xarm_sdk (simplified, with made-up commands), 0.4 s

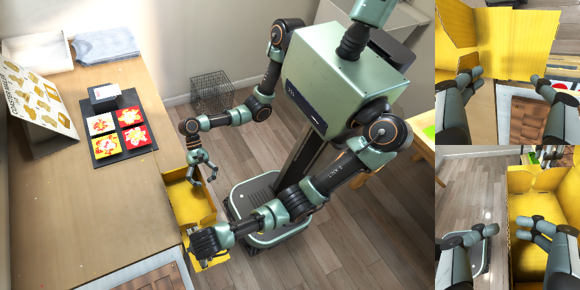R 471 -13 60, 3 79 -62, 100 -5 0, 24, tips 0 -21 129, 12 21 131, -12 20 130. L 593 195 57, -1 -22 -97, 5 97 -22, 80, tips 0 49 146, 12 -48 147, -12 -49 147. Base. Camera 700 420 1028, -30 -49 -82, -90 43 7
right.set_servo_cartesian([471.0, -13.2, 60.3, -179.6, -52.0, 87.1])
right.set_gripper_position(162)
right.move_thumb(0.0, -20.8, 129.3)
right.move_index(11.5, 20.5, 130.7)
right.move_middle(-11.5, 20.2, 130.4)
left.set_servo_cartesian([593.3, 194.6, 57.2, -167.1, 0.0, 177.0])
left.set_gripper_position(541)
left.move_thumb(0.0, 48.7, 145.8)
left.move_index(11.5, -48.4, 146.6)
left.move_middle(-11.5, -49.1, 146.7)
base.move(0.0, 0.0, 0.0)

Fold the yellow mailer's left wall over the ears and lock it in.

right.set_servo_cartesian([472.1, -10.6, 46.4, -179.7, -52.0, 87.5])
right.set_gripper_position(121)
right.move_thumb(0.0, -17.7, 128.3)
right.move_index(11.5, 17.0, 129.2)
right.move_middle(-11.5, 16.7, 128.9)
left.set_servo_cartesian([593.4, 195.4, 54.4, -167.1, 0.0, 177.0])
left.set_gripper_position(489)
left.move_thumb(0.0, 46.0, 146.0)
left.move_index(11.5, -42.1, 146.6)
left.move_middle(-11.5, -43.3, 146.7)
base.move(0.0, -0.1, 0.0)
